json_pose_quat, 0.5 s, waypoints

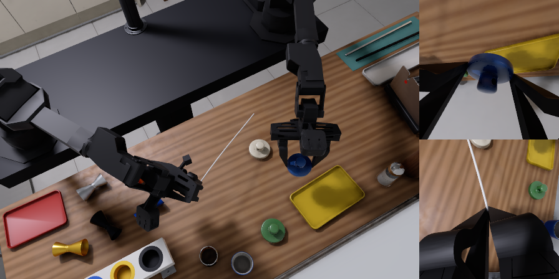R 528 -84 108, 10 53 -84, 83 42 36, 1. L 597 159 104, 42 -24 -88, 51 86 1, 59. Camera 792 -131 826, -44 16 -88, 46 89 -7
{"right": {"position": [0.528, -0.084, 0.108], "rotation": [0.089, -0.467, -0.839, -0.264], "gripper": 0.001}, "left": {"position": [0.597, 0.159, 0.104], "rotation": [0.241, 0.259, 0.933, -0.059], "gripper": 0.059}}

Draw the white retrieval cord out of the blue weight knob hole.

{"right": {"position": [0.517, -0.060, 0.056], "rotation": [0.095, -0.467, -0.841, -0.256], "gripper": 0.000}, "left": {"position": [0.663, 0.197, 0.053], "rotation": [0.255, 0.246, 0.932, -0.076], "gripper": 0.055}}
